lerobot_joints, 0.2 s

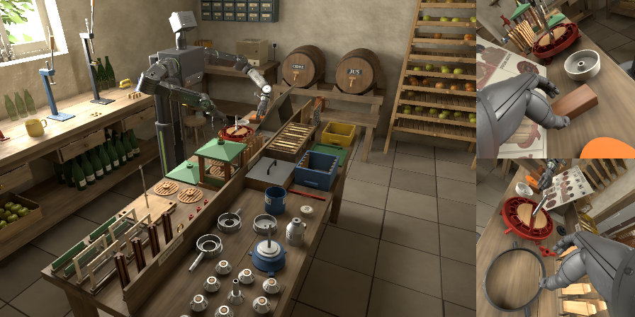R joints 97 71 -122 118 95 -31 -25, 428 -222 179, 0 0 -100, 47 88 0, 57, tips 13 4 105, 20 74 106, 5 74 105, -8 34 55, -18 33 50. L joints 61 61 -98 74 133 -54 -85, 434 325 48, -20 -6 -98, -26 97 0, 46, tips 12 -10 104, 20 -68 106, 6 -68 105, -9 -34 55, -18 -33 50. Torso joints 836. Base. Camera 1314 -1721 907, -40 78 -47, 89 45 -2
{"right_j1.pos": 97.3, "right_j2.pos": 71.2, "right_j3.pos": -122.2, "right_j4.pos": 118.1, "right_j5.pos": 95.4, "right_j6.pos": -31.2, "right_j7.pos": -24.5, "right_grip.pos": 71, "right_thumb_x.pos": 12.7, "right_thumb_y.pos": 4.3, "right_thumb_z.pos": 104.5, "right_index_x.pos": 19.7, "right_index_y.pos": 74.4, "right_index_z.pos": 105.8, "right_middle_x.pos": 5.4, "right_middle_y.pos": 74.0, "right_middle_z.pos": 105.2, "right_ring_x.pos": -7.9, "right_ring_y.pos": 34.0, "right_ring_z.pos": 55.1, "right_little_x.pos": -18.2, "right_little_y.pos": 32.8, "right_little_z.pos": 49.8, "left_j1.pos": 61.4, "left_j2.pos": 61.4, "left_j3.pos": -98.0, "left_j4.pos": 74.2, "left_j5.pos": 132.9, "left_j6.pos": -54.2, "left_j7.pos": -84.7, "left_grip.pos": 57, "left_thumb_x.pos": 12.4, "left_thumb_y.pos": -9.8, "left_thumb_z.pos": 104.3, "left_index_x.pos": 19.7, "left_index_y.pos": -68.3, "left_index_z.pos": 105.8, "left_middle_x.pos": 5.7, "left_middle_y.pos": -68.3, "left_middle_z.pos": 105.4, "left_ring_x.pos": -8.6, "left_ring_y.pos": -33.7, "left_ring_z.pos": 55.5, "left_little_x.pos": -17.6, "left_little_y.pos": -33.1, "left_little_z.pos": 49.7, "t1.pos": 836.4, "forward.pos": 0.0, "left.pos": 0.0, "turn_left.pos": 0.0}

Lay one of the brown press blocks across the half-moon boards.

{"right_j1.pos": 97.3, "right_j2.pos": 71.2, "right_j3.pos": -122.2, "right_j4.pos": 118.1, "right_j5.pos": 95.4, "right_j6.pos": -31.2, "right_j7.pos": -24.6, "right_grip.pos": 72, "right_thumb_x.pos": 12.6, "right_thumb_y.pos": 4.5, "right_thumb_z.pos": 104.5, "right_index_x.pos": 19.7, "right_index_y.pos": 74.2, "right_index_z.pos": 105.8, "right_middle_x.pos": 5.3, "right_middle_y.pos": 73.7, "right_middle_z.pos": 105.1, "right_ring_x.pos": -8.0, "right_ring_y.pos": 34.1, "right_ring_z.pos": 55.1, "right_little_x.pos": -18.0, "right_little_y.pos": 32.9, "right_little_z.pos": 49.6, "left_j1.pos": 59.5, "left_j2.pos": 59.8, "left_j3.pos": -97.4, "left_j4.pos": 71.7, "left_j5.pos": 133.6, "left_j6.pos": -53.7, "left_j7.pos": -86.4, "left_grip.pos": 46, "left_thumb_x.pos": 12.4, "left_thumb_y.pos": -14.9, "left_thumb_z.pos": 104.3, "left_index_x.pos": 19.7, "left_index_y.pos": -63.2, "left_index_z.pos": 105.8, "left_middle_x.pos": 5.7, "left_middle_y.pos": -63.3, "left_middle_z.pos": 105.4, "left_ring_x.pos": -8.6, "left_ring_y.pos": -34.5, "left_ring_z.pos": 54.9, "left_little_x.pos": -17.3, "left_little_y.pos": -33.1, "left_little_z.pos": 49.7, "t1.pos": 836.4, "forward.pos": 0.0, "left.pos": 0.0, "turn_left.pos": 0.0}
